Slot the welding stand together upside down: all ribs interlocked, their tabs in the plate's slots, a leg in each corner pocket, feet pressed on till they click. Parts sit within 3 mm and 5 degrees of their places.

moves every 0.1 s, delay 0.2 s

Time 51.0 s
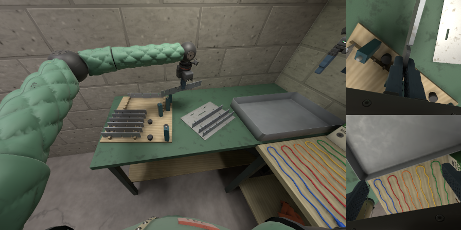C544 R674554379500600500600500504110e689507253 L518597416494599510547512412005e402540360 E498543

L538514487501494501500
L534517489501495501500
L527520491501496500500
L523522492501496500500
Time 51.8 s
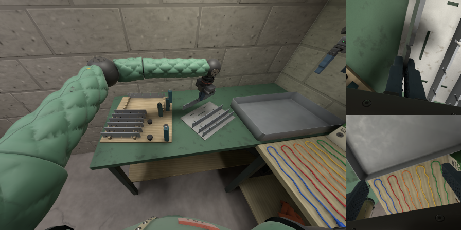C544 R673555379500600500600500504110e689507253 L546616408491599512560515421005e429549366 E498543

L499503499
hold
hold
hold
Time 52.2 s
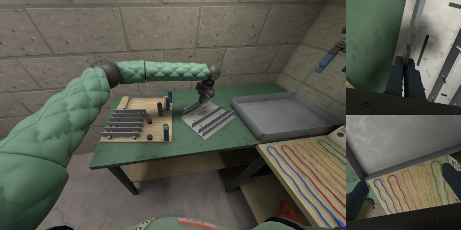C544 R673554379500600500600500504110e688507253 L546618408490599512560515422005e430550366 E498543

L499505498
L499514498
L499520498
L499518499
L499515499
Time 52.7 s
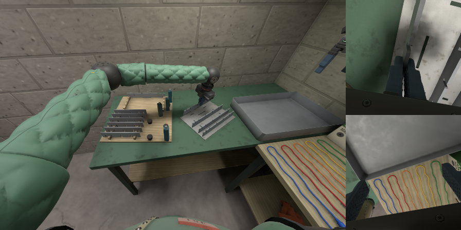C544 R673554379500600500600500504110e688507253 L546624408490599512560515422005e430554366 E498543

L500512499
L500508498
L500504498
L500501498
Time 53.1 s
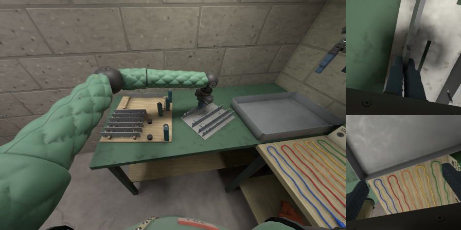C544 R673554379500600500600500504110e689507253 L546630408490599512560515422005e430557366 E498543

L500500497500499500500
L500501497
L500501497
L500499498497500497500e505506500
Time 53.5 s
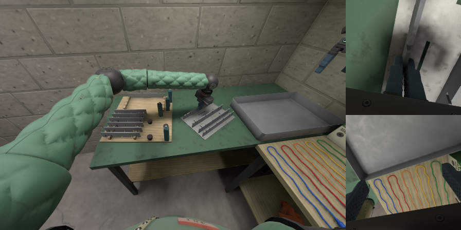C544 R673554379500600500600500504110e689507253 L546631408490599512561516422005e431558366 E498543

L499498499494500495500
L498498500491500493500
L498499501491499493500
L498499500494499495500
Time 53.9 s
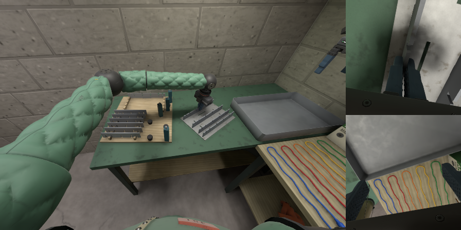C544 R673554379500600500600500504110e689507253 L546633408494600507561509421005e430560366 E498543

hold
hold
L499500499500500500523
hold
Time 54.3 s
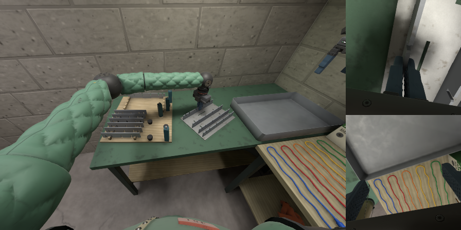C544 R673554379500600500600500504110e689507253 L546633408499600500561500421005e427563365 E498543

hold
hold
L499496499
L499488499
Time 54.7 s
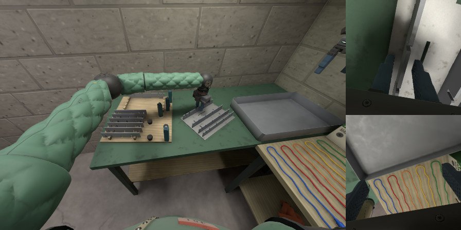C544 R673554379500600500600500504110e689507253 L546633408499600500561500421028e427564365 E498543

L499479499
L498472500
L496470500500501500500e502485501
L492470501500502500500
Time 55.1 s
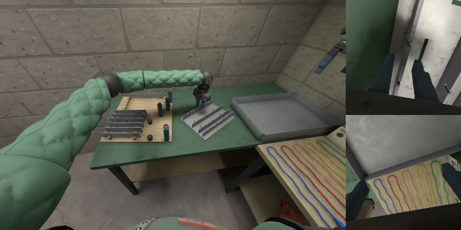C544 R673554379500600500600500504110e689507253 L546626408500600500561500421028e426561365 E498543

L489472503500503500500
L484475505500504500500
L479478507500504500500
L474480508500504500500
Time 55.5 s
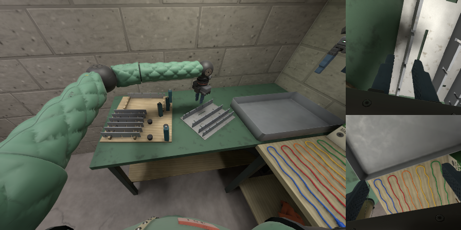C544 R673554379500600500600500504110e689507253 L543616410500600500559500419028e424555366 E498543

L471480509500505500500
L467482511500506500500e482493497
L463484512500507500500e478494496
L459486514500507500500e477497495
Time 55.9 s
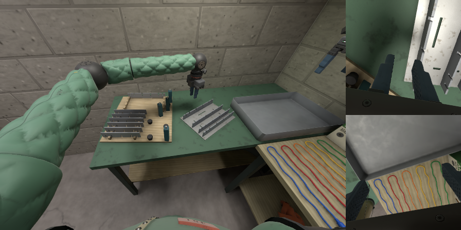C544 R673554379500600500600500504110e689507253 L532608413500600500553500415028e416551364 E498543

L455489515500508500500e475500494
L451490517500509500500e474497493
L449492518500510500500e473500492
L448494518500511500500e475501492
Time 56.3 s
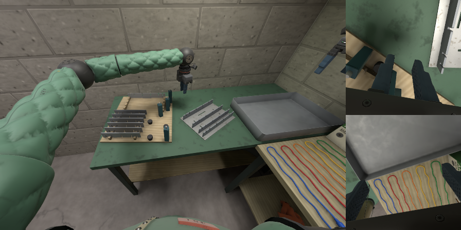C544 R673554379500600500600500504110e689507253 L512603421500600500542500409028e400548360 E498543

L446494519500511500500e473500490
L446497519500511500500e475503490
L446497520500511500500e478502491
L447499519500510500500
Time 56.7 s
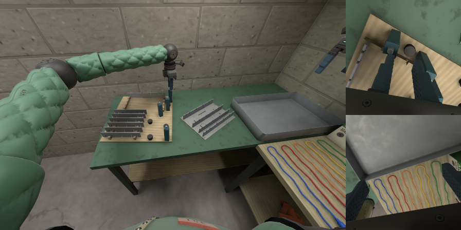C544 R674553379500600500600500504110e689506253 L493601427500600500529500404028e390546357 E498543

L448503517500510500500
L450505517500509500500
L455506516500508500500e487506493
L461508513501506500500e491505496
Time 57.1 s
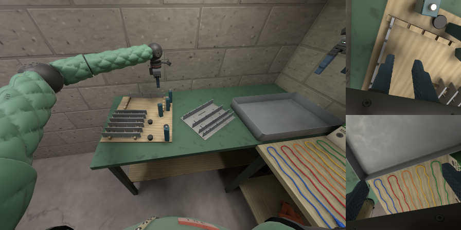C544 R674554379500600500600500504110e689507253 L472603435500600499514499401028e378548351 E498543

L466510511501505501500e493505496
L471513509500504500500
L476515508500504500500
L481518506500503500500
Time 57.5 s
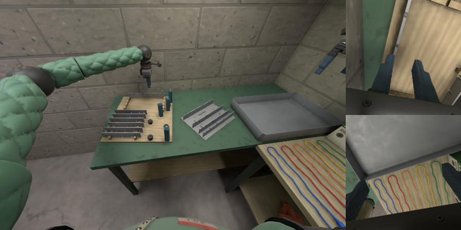C544 R674554379500600500600500504110e690507253 L456607441500600500505500400028e370550347 E498543

L486519503500503500500
L492516501
L496512500
hold
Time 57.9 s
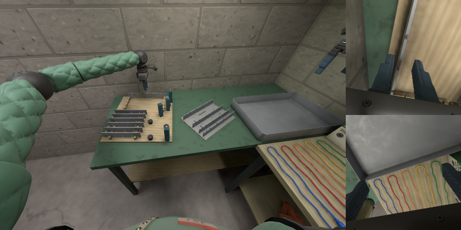C544 R674554379500600500600500504110e690507253 L450615443500600499501499400028e369553346 E498543

hold
hold
L499499499
L499500499
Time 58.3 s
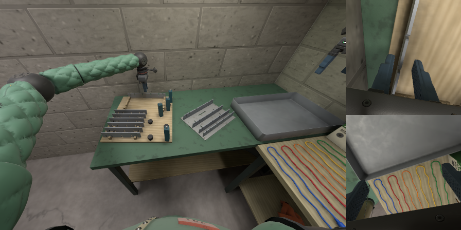C544 R674554379500600500600500504110e690507253 L449617444500600499501499400028e368555345 E498543

L499506499
L499512499
L499519499e508511504
L499522499e508510504
L500521499501500500500
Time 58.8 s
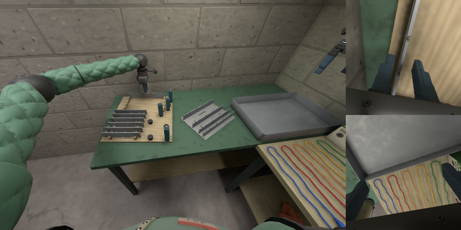C544 R674554379500600500600500504110e690507253 L449621444500600499501499400028e369557346 E498543

L499515499
L499506499
hold
hold
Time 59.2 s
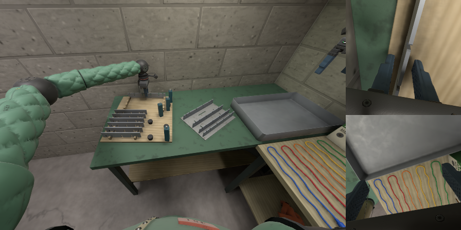C544 R674554379500600500600500504110e690507253 L450628444500600500501500400028e369560345 E498543

L499499499500500500472
hold
hold
hold
hold
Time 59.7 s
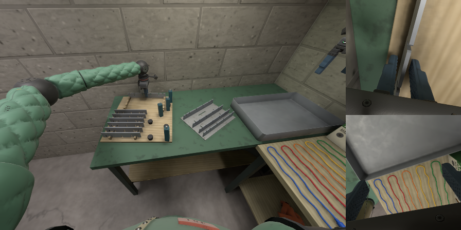C544 R674554379500600500600500504110e690507253 L449629444500600500501500400004e369560346 E498543

hold
L500489499
L500479499
L500467499500499500500
L501460498501498500500
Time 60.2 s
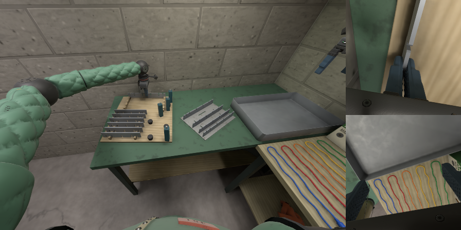C544 R674554379500600500600500504110e690507253 L449628444500600500501500400005e369560345 E498543

L504459497501497500500e506485504
L507463496501497500500e508486505
Re497495509 L510468495501497500500e510487506
L513470493501497500500e511489507
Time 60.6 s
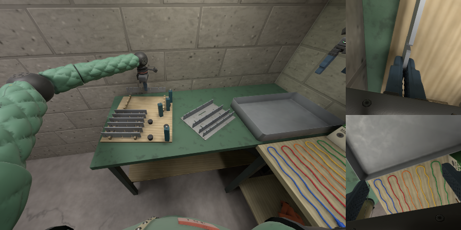C544 R674554379500600500600500504110e690508252 L450615443500600501503501400005e368554345 E498543

L515474492500496500500e511491506
L518473491501496500500e512490507
L521478489501496500500e513493507
L525479488501496500500e515494508
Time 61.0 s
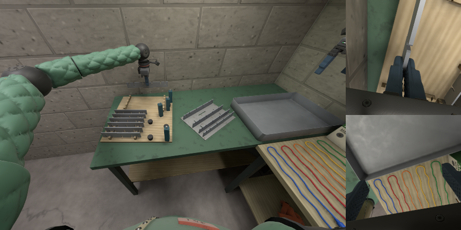C544 R674554379500600500600500504110e690508253 L457602441500600502509502400005e370547346 E498543

L528483487501495500500e520496511
L531484487501495500500e521494511
L532489485501494500500e521498511
L534489485502494500500e523497512
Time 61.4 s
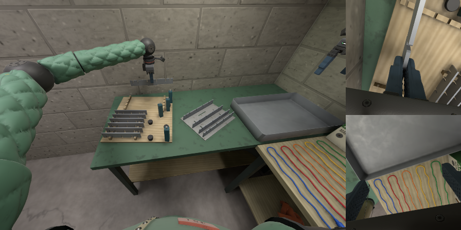C544 R674554379500600500600500504110e690508253 L468594436499600504516504401005e375543349 E498543

L537493482502494500500e524498512
L539497481502493500500e527500513
L543497481502493500500e530502514
L544501480502492500500e532502514
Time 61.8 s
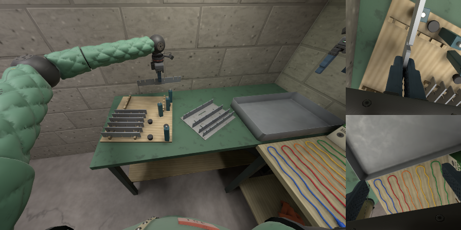C544 R674554379500600500600500504110e690507253 L482592430498600505525506403005e382541353 E498543

L546503479502492500500e534503514
L548504478502491500500e539503515
L549505478502491501500e542505515
L549507477502491501500e544504514
